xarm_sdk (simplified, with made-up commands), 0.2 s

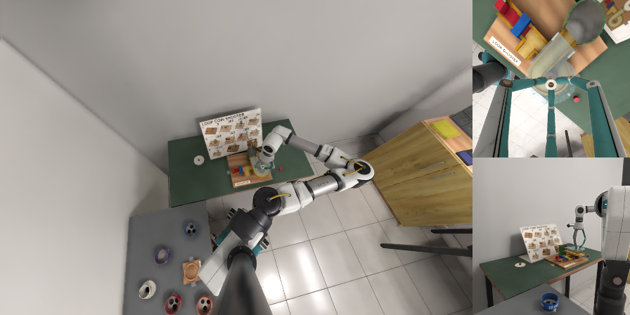R 182 -455 113, 0 0 -100, -35 -94 0, 21, tips 0 -17 198, 14 9 199, -14 8 198. Base. Head -48 64. Camera 48 -57 1050, 29 -32 -90, -74 -67 0
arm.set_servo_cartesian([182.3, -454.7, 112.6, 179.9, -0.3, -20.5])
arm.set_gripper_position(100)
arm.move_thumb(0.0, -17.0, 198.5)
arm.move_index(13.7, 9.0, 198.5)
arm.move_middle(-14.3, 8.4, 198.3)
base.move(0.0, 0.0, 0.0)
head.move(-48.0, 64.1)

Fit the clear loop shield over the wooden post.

arm.set_servo_cartesian([182.9, -455.1, 102.0, 179.4, -0.4, -20.3])
arm.set_gripper_position(28)
arm.move_thumb(0.0, -12.1, 197.2)
arm.move_index(6.3, 5.2, 196.3)
arm.move_middle(-6.6, 4.2, 195.9)
base.move(-0.1, 0.0, 0.0)
head.move(-47.9, 64.0)
